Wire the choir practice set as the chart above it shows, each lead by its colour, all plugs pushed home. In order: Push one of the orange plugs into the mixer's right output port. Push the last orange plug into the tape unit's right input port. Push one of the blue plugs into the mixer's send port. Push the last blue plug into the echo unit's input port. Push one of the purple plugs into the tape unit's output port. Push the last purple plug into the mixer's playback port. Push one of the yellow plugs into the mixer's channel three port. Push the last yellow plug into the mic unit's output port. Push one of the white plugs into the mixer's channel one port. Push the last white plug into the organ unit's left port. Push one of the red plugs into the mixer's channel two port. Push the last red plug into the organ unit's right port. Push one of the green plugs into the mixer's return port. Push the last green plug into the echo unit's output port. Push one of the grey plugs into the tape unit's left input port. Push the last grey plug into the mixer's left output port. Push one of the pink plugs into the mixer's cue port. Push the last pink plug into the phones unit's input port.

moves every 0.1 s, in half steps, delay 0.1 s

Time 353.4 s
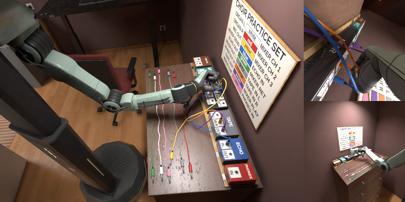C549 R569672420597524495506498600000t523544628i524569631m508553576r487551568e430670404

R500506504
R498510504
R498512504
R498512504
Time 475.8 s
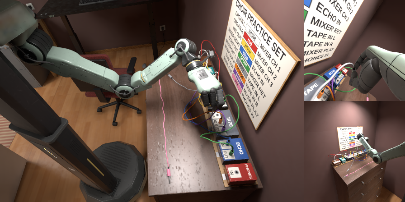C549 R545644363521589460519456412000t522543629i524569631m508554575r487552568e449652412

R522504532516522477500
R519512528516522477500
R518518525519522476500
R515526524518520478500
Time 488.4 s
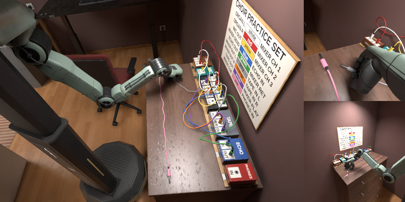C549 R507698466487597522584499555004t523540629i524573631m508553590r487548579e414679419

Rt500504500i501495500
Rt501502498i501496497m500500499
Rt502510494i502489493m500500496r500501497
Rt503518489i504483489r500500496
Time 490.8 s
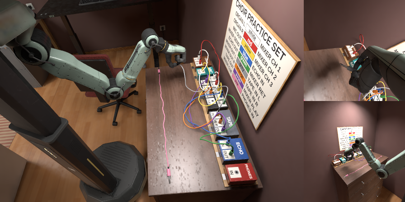C549 R518665456517597485585493552000t523544628i524569631m508554576r487552567e426671428

R548446464469506477500
R552446466468506479500
R554444465468508479500
R554448465468510479500
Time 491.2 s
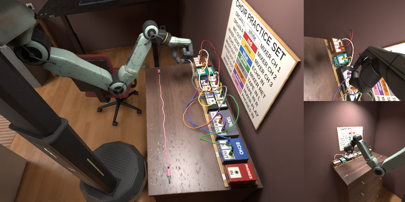C549 R529652447531587462586491550000t523544628i524569631m508554576r487552567e432666432

R553452467468508479500
R551462468467508481500
R549478467466508482500
R546498468464506483500
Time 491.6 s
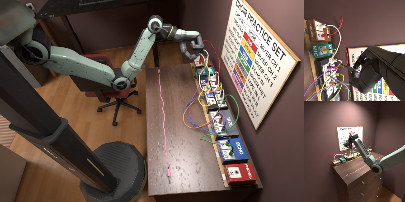C549 R542641439539570441588490546000t523544628i524569631m508554576r487552567e436661435

R541516469463504485500
R535538468464502488500
R530556468464502488500
R526578468463502490500
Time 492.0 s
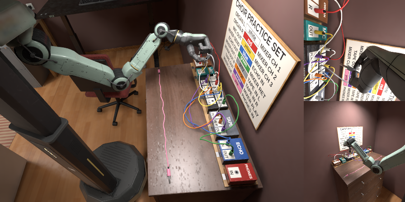C549 R551643431543547423589493545000t523544628i524569631m508554576r487552567e434663435

R522594471466502491500
R515590481476500494500
R507574490488498498500
R502542496
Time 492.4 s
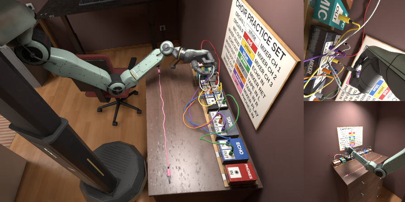C549 R556659424543525413590498544000t523544628i524569631m508554576r487552567e428669432

R499516497
hold
hold
hold
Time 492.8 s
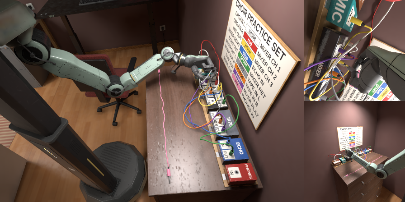C549 R556665424544523413589499545000t523544628i524569631m508554576r487552567e426670431

R499506502
R499510502
R499514502
R500516500
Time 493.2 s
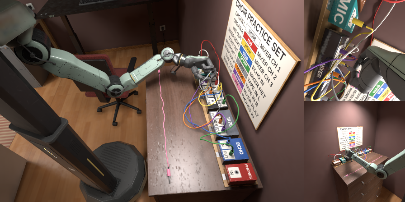C549 R556666424544523413589499545000t523544628i524569631m508554576r487552567e426670431

R498516499
R498514499
R500514500
R500512500
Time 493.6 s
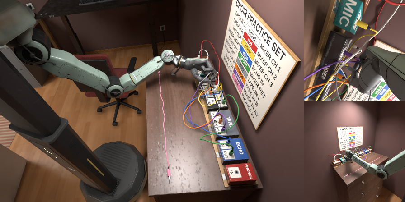C549 R556670424544523413589499545000t523544628i524569631m508554576r487552567e425671431

R500508500
R500508500501500498500
hold
hold
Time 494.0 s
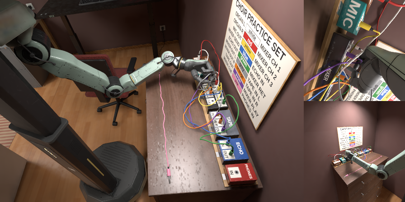C549 R556672424544523413589498545000t522544628i524569631m508554576r487552567e425671431

hold
R499504502
R499508502
R500510500
R500510500
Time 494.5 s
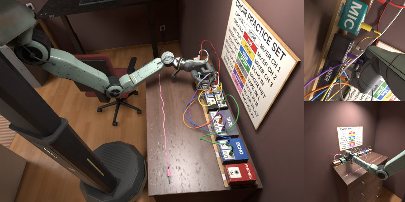C549 R556672424544523413589498545000t522544628i524569631m508554576r487552567e425671431

R500512500
R500514500
R500516500
R500518500
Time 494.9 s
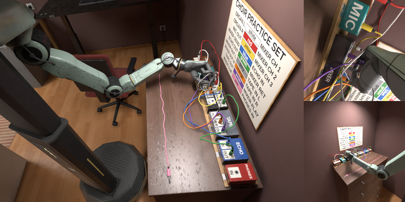C549 R556673424544523413589498545000t521544628i524569631m508554576r487552567e424671431

R500518500t504520489i504480488
R500518500
R499522502499500502500
R500526500
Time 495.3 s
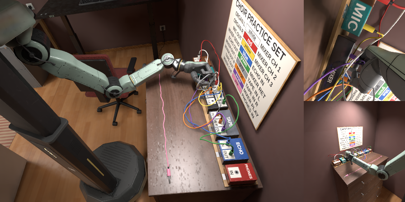C549 R556675424544523413589497545000t521544628i525569631m508554576r487552567e424671431

R502530501
R500532500
R499534502
R502538501
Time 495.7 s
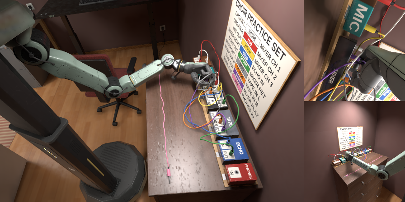C549 R556676424544523413589497545000t519544628i525569631m508554576r487552567e424671431

R502536501
R499530502
R501528503
hold
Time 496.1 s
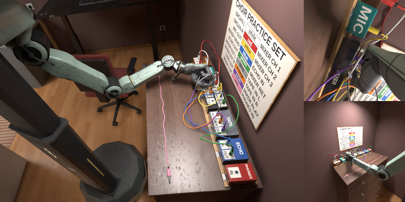C549 R556678424544524414589497545000t519544628i525569631m508554576r487552567e424672430

hold
R501518503t505518490i503482488m500499500r500499501
R499510502t504508495i501492494m500499505r500498505
R499506502t503496500i499504498m500498509r500499506
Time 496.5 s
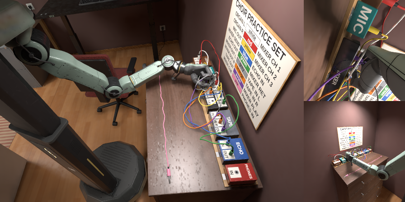C549 R556678424544524414589497545000t519544628i525569631m508554577r487551568e424671430

R501502503t503492501i499508500m500500507r500497509
Rt503492502i499508501m500500505r500498508
R499500502t501494501i499505501m499500508
R498496504t500499500m499500508
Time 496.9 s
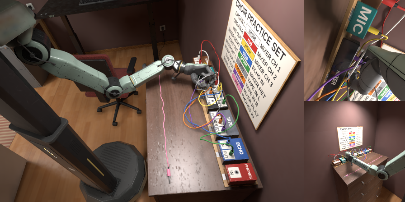C549 R556678424544524413589498545009t523536629i524576631m508553586r487548579e424672430

R496494507
R494488515i500499500
R491480522m500500501
R484466530
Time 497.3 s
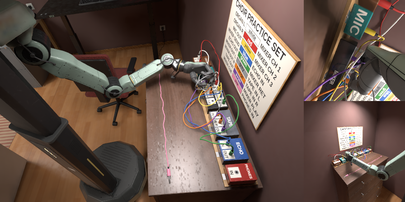C549 R555676426544524413589498545010t522536629i523577631m508553593r487548580e424672431

R482454535
R482446534m500500498
R487436529504502500500m500500497
R481424533516504499500
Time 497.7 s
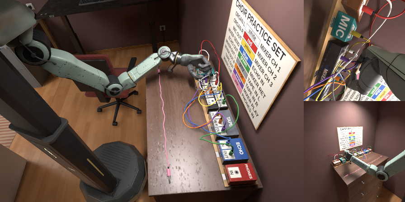C549 R552666432544524413589498545009t523536629i523577631m508552592r487548580e423671434

R475418534524504501500m500500498
R473430531529506501500
R471448525533508501500
R472464524535508502500
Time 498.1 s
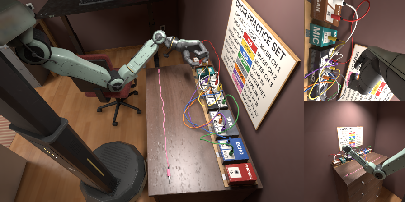C549 R546651440541540418591491541009t523536629i523576631m508552590r487548580e427667439

R469478525534506504500
R464490526534506504500
R461500527536506505500
R456510529536506505500
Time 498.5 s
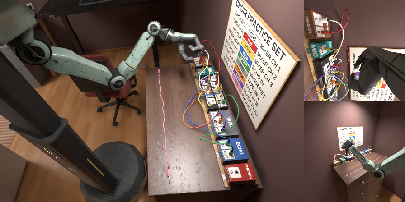C549 R538648446536562430593483533009t523536629i523576631m508552590r487548580e428665441

R451520529533506506500
R449528530534504509500
R448532531534504509500
R445536532534504509500
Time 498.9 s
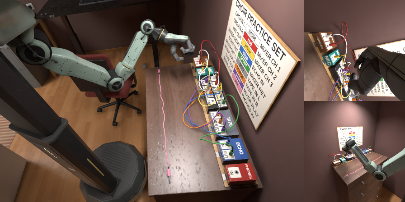C549 R527654453531580448595480526009t523536629i523576631m508552590r487548580e425668441

R444538529536504510500
R445538528535504511500
R446538526532504512500
R448536522532504512500
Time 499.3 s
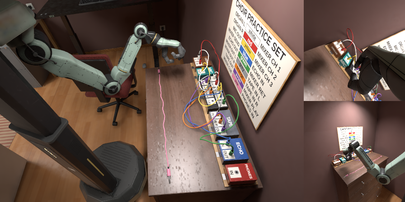C549 R514662461524592470597481518009t523536629i523576631m508552590r487548580e419673438

R450536523534504513500
R450536522534504513500
R452534518534504513500
R454536519534504513500
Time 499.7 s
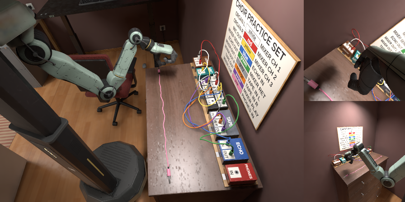C549 R502671467515599493598486511009t523536629i523576631m508552590r487548580e412677434

R456540520533504515500
R459548519531504514500
R461558518529504513500
R471562512522504509500
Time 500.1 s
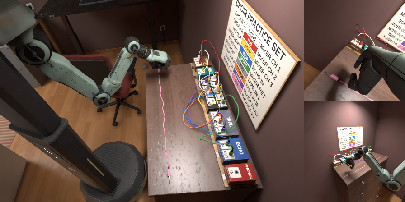C549 R492681472505598517600494505009t523536629i523576631m508552590r487548580e403682428

R484556505512502506500
R494532503505500503500
R499510502
hold
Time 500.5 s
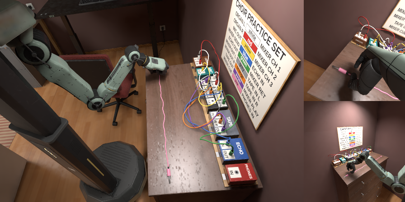C549 R489690474501597526600498504009t523536629i523576631m508552590r487548580e395685423

hold
R500506513t500501500i500498500
R499514529500502500500i500498499
R499520533t500505498i501494498m500500498r500500498
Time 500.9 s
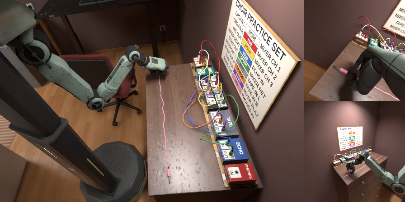C549 R489691476501597526600498504008t523536629i524575631m508552590r487548580e395685423

R500524527t500502500i500499500m500501500r500501500
R499526515t500502499i500497499m500500499r500500499
R500522504t500506498i501494498m500500497r500500497
R500516500t500500501i500501501m500500501r500500501
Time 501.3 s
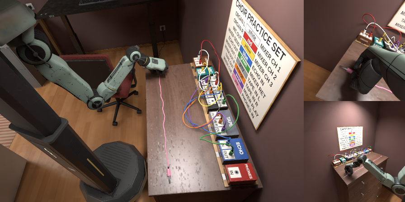C549 R489696481501597525600498503003t523540628i524572630m508552588r487549579e393685424

R500512500r500500502
Rt500497502i499504502
R500502500
Rt500499500
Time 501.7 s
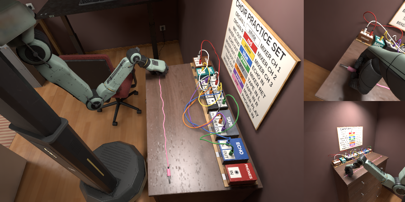C549 R489698481501597526600498503005t522539629i524574631m508553590r487548580e392686424

hold
Rt500503500i501498500
Rt500506500i501494500
hold
Rt500499499i500497499
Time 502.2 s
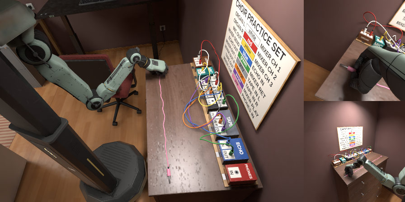C549 R489698481501597526600498503001t522541629i524572631m508553590r487548580e392686424

Rt501506496i501493495m500500498r500500498
Rt502514492i503486491m500499496r500500496
Rt503520489i504482489
Rm500500496r500500496
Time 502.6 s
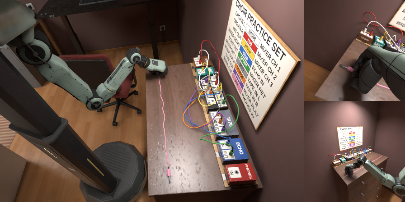C549 R489698481501597526600498503000t523543628i525569630m508552588r487549578e392686424

Rt502519489i503482489m500500496r500500497
Rm500500496r500500497
Rm500500496r500501497
Rm500500496r500501497
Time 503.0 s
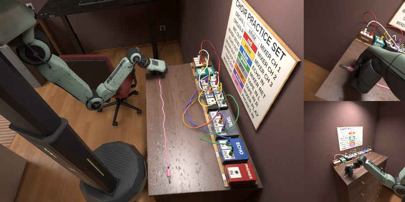C549 R489698481501597526600498503000t523544628i525569630m508552582r487549573e392686424

R500498500
R500490500m500501497r500501497
R500478500
R502460496500498500500
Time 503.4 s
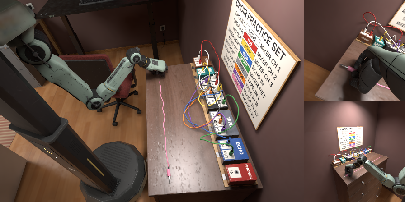C549 R489697481501597526600498503000t522544628i525569630m508552578r487550570e392685424

R507444490497494496500m500501498r500501499
R519432481494486490500
R529426470490478484500
R535436464488474480500
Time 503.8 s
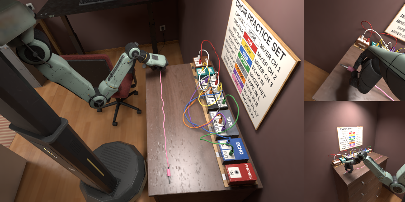C549 R491686479504597524599494508000t523544628i525569630m508554576r487551568e398684426

R536450462488474480500
R538458461489474478500
R538462461487474477500
R539466460487474477500
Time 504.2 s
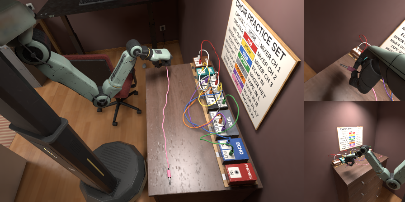C549 R500674470515597517594480529000t523544628i525569630m508554575r487551568e404682424

R540468458487474477500
R541470456488476476500
R543468457486478475500
R543468457486478475500
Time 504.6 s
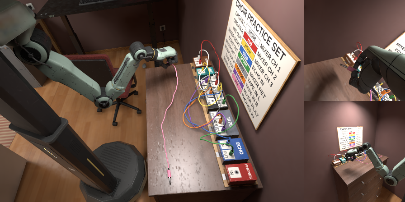C549 R509666461530595511581469550000t523544628i525569630m508554575r487551568e410680421

R544468455486478475500
R545468453486480475500
R545468453486480475500
R545470453486480475500
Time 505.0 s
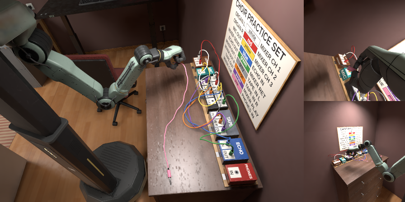C549 R520659450546588507564461566000t523544628i525569630m508554575r487551568e415678416

R545468453486482475500
R545466453486482475500
R543466452485480476500
R541466451485480476500
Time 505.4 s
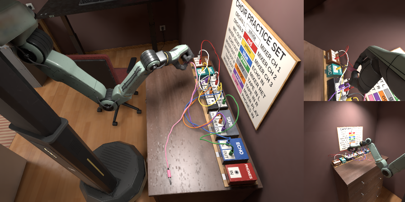C549 R531651440562579506545458579000t523544628i525569630m508554575r487551568e422675410

R541468451487482477500
R540470453487482477500
R537472456485480476500
R533478459484482478500
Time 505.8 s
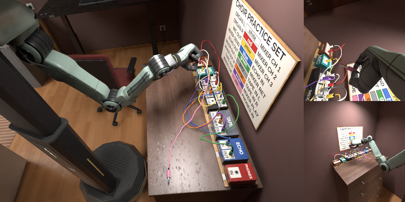C549 R541643429573567509525461589000t523544628i525569630m508554575r487551568e430670404

R531484458486484479500
R528492460486484479500
R525498461486484479500
R521506464488484480500
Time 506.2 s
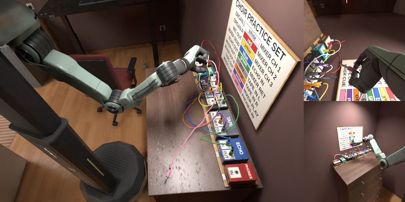C549 R548639420582555513506469595000t523544628i525569630m508554575r487551568e435665397

R519512467488486480500
R516520470488488480500
R515524472487488482500
R512530472489488483500
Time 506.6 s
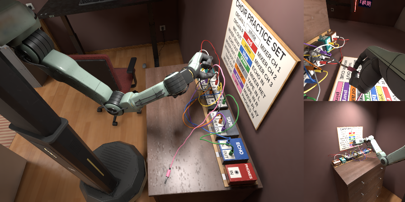C549 R553641413588543518491478597000t523544628i525569630m508554575r487551568e436662393

R511536474489488483500
R510540476489488483500
R509544478490488484500
R508552480490490484500
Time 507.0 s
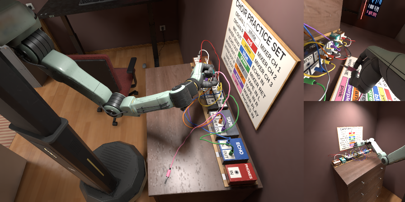C549 R556649407592532523480489597000t523544628i525569630m508554575r487551568e436662389

R506558480491492486500
R503558486494494490500
R501552494497496494500
R501532498
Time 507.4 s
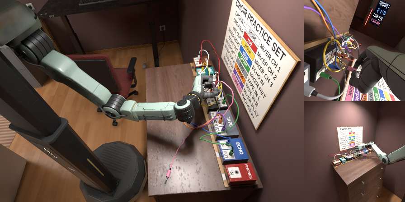C549 R558661403593524528472497596000t523544628i525569630m508554575r487551568e436662387

R500510500498500499500
hold
hold
hold
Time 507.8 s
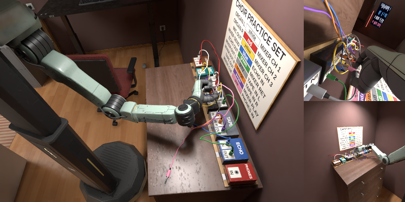C549 R558665403593523528471498596000t523544628i525569630m508554575r487551568e435662387

R500504500
R500510500
R500514500
R499516502499500502500
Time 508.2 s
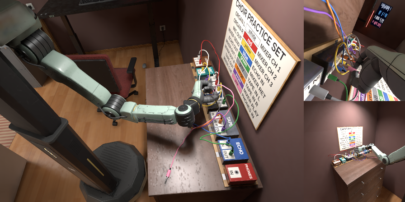C549 R558666403593523528471498596000t523544628i525569630m508554575r487551568e435662387

R499516502
R500514500
R500512500
R500512500
